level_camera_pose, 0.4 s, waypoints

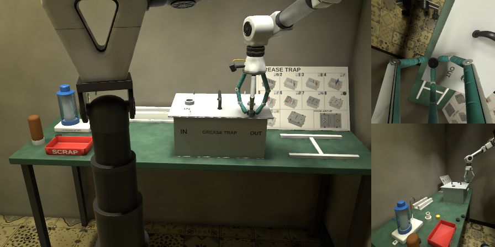R 230 411 1077, 0 100 0, 21 0 98, 33, tips 0 -23 199, 20 11 199, -20 11 199. Base. Camera 610, -1 39 92, 100 1 0
R557603519500600500521500598033t500500500i500500500m500500500 B500500500

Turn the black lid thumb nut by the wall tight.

R557603519500600500490500599010t500505500i495498500m505497500
